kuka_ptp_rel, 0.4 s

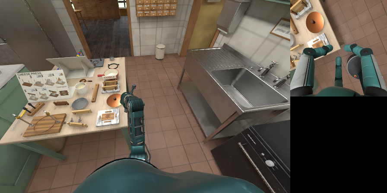R joints 22 17 121 25 -79 147, 546 -132 1090, 41 -12 -91, -89 -29 -36, 36, tips 0 -27 152, 23 13 152, -23 13 153. Torso joints 787. Base. Head -26 49. Camera 100 -35 1679, 59 -29 -75, -43 -90 0

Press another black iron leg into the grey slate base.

PTP_REL {A1 0.00, A2 0.04, A3 -0.16, A4 0.03, A5 0.10, A6 0.00}
SET_base({forward 33.3, left 3.9, turn_left 13.54})
